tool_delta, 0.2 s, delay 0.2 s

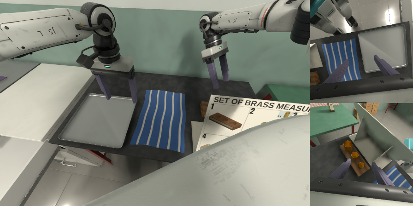R 314 354 404, 37 78 -51, -77 -6 -64, 82. L -136 345 299, -1 100 -8, -98 1 18, 101. Base. Camera 555, 0 79 62, 100 0 0

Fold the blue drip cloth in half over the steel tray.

R467556499512487479500 L482493515506503447492 B500500500
